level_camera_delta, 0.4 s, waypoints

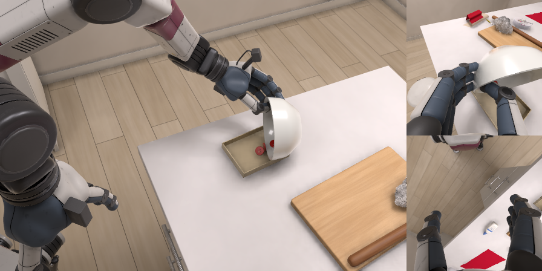R -170 501 222, 0 100 0, 37 0 93, 126, tips 0 -75 145, 23 74 147, 0 74 147, -23 74 147. L 170 696 656, 83 54 -14, -17 1 -98, 0, tips 0 9 144, 23 0 145, 0 -6 146, -23 -3 146. Camera 793, 1 78 63, 100 -1 0

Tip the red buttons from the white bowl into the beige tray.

R500500500 L486499498502500479500t500470480i500514492m500521490r500516491
